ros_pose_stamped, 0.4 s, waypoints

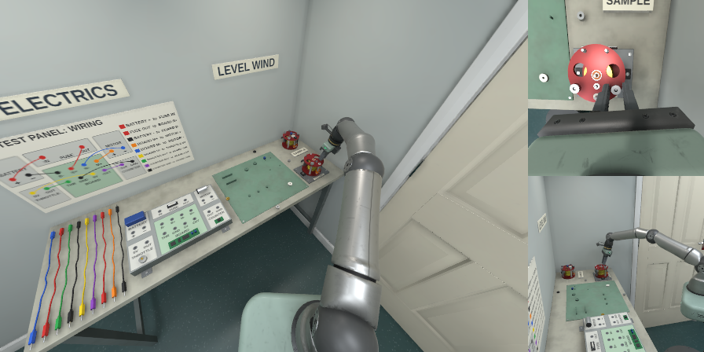R 780 -141 103, 20 19 -96, 66 -75 -1, 23. Head 2 45. Camera 13 153 719, 70 3 -71, 4 -100 0
pose: {position: {x: 0.7801, y: -0.1411, z: 0.1033}, orientation: {x: -0.926, y: -0.351, z: -0.129, w: 0.052}}
gripper: {position: 0.0226}
head: {pan: 0.039, tilt: 0.792}

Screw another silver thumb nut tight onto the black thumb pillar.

pose: {position: {x: 0.7804, y: -0.1404, z: 0.1031}, orientation: {x: -0.990, y: 0.039, z: -0.139, w: -0.005}}
gripper: {position: 0.0004}
